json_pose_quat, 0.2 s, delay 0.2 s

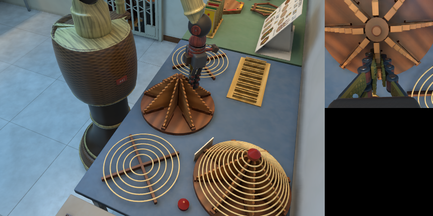R 482 180 112, -1 -1 -100, -93 36 0, 7. Base. Camera 987 -455 825, -50 46 -73, 67 74 0
{"arm": {"position": [0.482, 0.180, 0.112], "rotation": [0.005, 0.565, -0.825, 0.002], "gripper": 0.007}, "base": [0.000, 0.000, 0.000]}

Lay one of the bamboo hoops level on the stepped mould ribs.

{"arm": {"rotation": [0.006, 0.564, -0.825, 0.002], "gripper": 0.024}}
